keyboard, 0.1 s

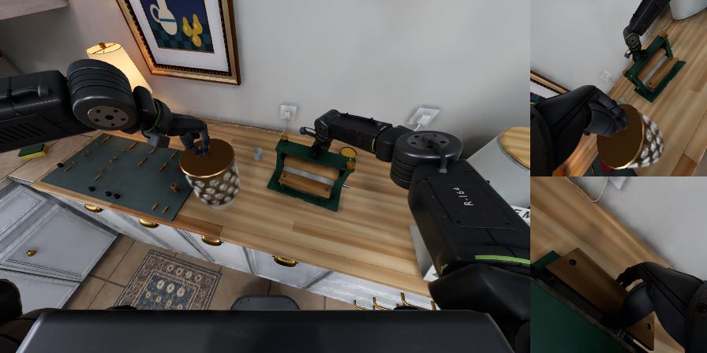R 210 549 526, -12 94 -32, 36 34 87, 53, tips 13 6 105, 20 72 106, 5 72 105, -8 36 47, -18 35 43. L -155 301 309, 1 100 0, -57 0 -82, 0, tips 12 -36 104, 20 -42 105, 5 -44 105, -8 -35 51, -18 -34 46. Base. Head 0 52. Camera 661, 0 79 61, 100 0 0

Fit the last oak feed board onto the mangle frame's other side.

R> index 0 2 0 middle 0 2 0 L> a12 r1 w11 k1 q1 l1
